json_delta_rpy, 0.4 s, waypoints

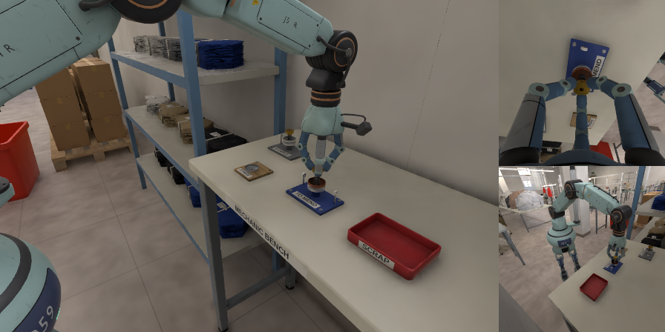R 610 201 85, -1 0 -100, -99 -12 1, 20, tips 0 -18 146, 15 8 147, -16 9 146. Base. Camera 370 -346 390, 13 88 -46, 99 -16 -3

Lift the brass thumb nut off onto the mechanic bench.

{"arm": {"position": {"x": -11.0, "y": -0.5, "z": 17.4}, "rotation": {"roll": 0.0, "pitch": 0.0, "yaw": 0.2}, "grip": 0.03, "thumb": {"thumb_x": 0.0, "thumb_y": 10.7, "thumb_z": -5.1}, "index": {"index_x": -14.0, "index_y": -8.0, "index_z": -8.0}, "middle": {"middle_x": 11.7, "middle_y": -7.1, "middle_z": -6.1}}}
